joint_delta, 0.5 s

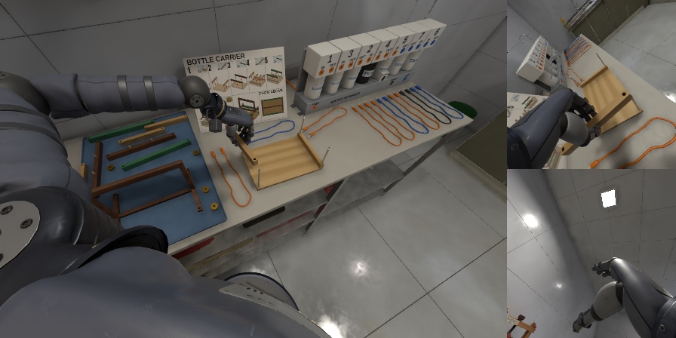R joints 137 20 -67 101 22 -77 70, 418 18 908, 98 20 -2, 1 6 100, 96, tips 15 -12 123, 21 106 124, 4 106 125, -13 107 122, -28 104 102. L joints 88 70 -102 114 82 -42 3, 498 248 174, 0 1 -100, -73 68 1, 12, tips 16 -31 124, 21 -60 125, 4 -57 126, -12 -55 122, -27 -55 109. Torso joints 744. Base. Head 25 55. Camera 116 30 644, 52 24 -82, 42 -91 0

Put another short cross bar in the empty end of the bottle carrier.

R499502500501500501500500i500500500r500500500 L482442508453555511411488t500494498i500503499m500501499r500501500l500499500 B500500500 E501499
